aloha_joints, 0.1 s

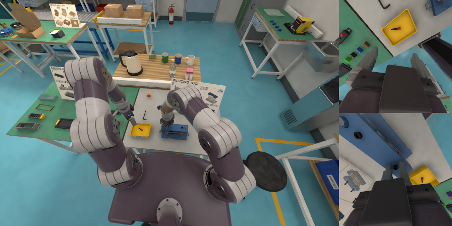R joints -36 47 32 76 0 25 161, 404 63 126, 0 0 -100, -83 56 0, 22. L joints 21 23 31 105 0 21 -65, 381 310 220, 0 0 -100, -70 -71 0, 94. Torso joints 851. Base. Camera 12 9 913, 54 6 -84, 10 -99 0
[0.361, 0.406, 0.538, 1.834, 0.001, 0.361, -1.139, 1.00, -0.634, 0.813, 0.562, 1.325, -0.008, 0.443, 2.810, 0.24, 0.851, 0.000, 0.000, 0.000]

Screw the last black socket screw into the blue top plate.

[0.360, 0.406, 0.538, 1.834, 0.000, 0.361, -1.137, 1.00, -0.631, 0.811, 0.563, 1.326, 0.010, 0.439, 2.773, 0.29, 0.851, 0.000, 0.000, 0.000]
